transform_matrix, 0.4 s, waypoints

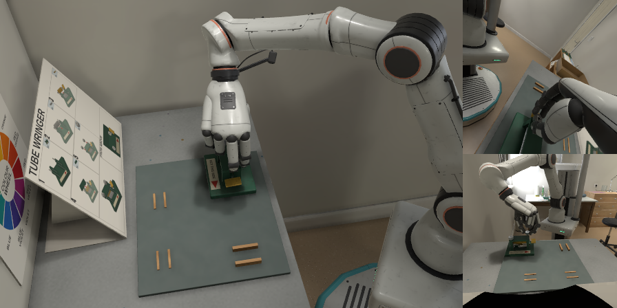R 573 24 123, -1 0 -100, -45 89 0, 15, tips 21 48 176, 34 83 178, 8 87 177, -15 60 80, -31 59 72. Base. Camera 251 732 934, 30 -63 -72, -91 -41 -2
matrix: -0.891 -0.454 -0.006 0.573 -0.454 0.891 -0.001 0.024 0.006 0.002 -1.000 0.123; gripper: 0.015; thumb: 0.021 0.048 0.176; index: 0.034 0.083 0.178; middle: 0.008 0.087 0.177; ring: -0.015 0.060 0.080; little: -0.031 0.059 0.072
base: 0.000 0.000 0.000

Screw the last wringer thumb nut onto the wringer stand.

matrix: -0.892 -0.451 0.000 0.574 -0.451 0.892 -0.002 0.023 0.001 -0.002 -1.000 0.119; gripper: 0.001; thumb: 0.022 0.063 0.172; index: 0.032 0.076 0.176; middle: 0.008 0.079 0.174; ring: -0.015 0.061 0.079; little: -0.030 0.059 0.072
